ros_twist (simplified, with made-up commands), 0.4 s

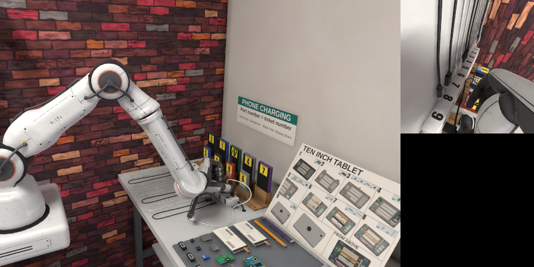R 794 1 65, 94 -3 -35, 3 100 -1, 6, tips 25 47 154, 25 87 157, 9 61 105, -14 57 94, -30 55 85. Base. Camera 134 -944 662, 46 83 -32, 88 -48 3

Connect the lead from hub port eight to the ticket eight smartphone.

twist: {linear: {x: -0.079, y: -0.005, z: 0.042}, angular: {x: 0.07, y: 0.07, z: 0.00}}
gripper: {position: 0.006}
thumb: {thumb_x: 0.000, thumb_y: 0.000, thumb_z: 0.000}
index: {index_x: 0.000, index_y: 0.000, index_z: 0.000}
middle: {middle_x: 0.000, middle_y: 0.000, middle_z: 0.000}
ring: {ring_x: 0.000, ring_y: 0.000, ring_z: 0.000}
little: {little_x: 0.000, little_y: 0.000, little_z: 0.000}
cmd_vel: {linear: {x: 0.000, y: 0.000}, angular: {z: 0.000}}
